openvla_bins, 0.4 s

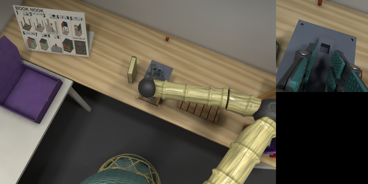R 102 -89 1177, 26 -30 92, 91 39 -13, 27. Base. Camera 1332, 0 -29 -96

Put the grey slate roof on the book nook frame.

128 130 134 128 128 128 0 128 128 128
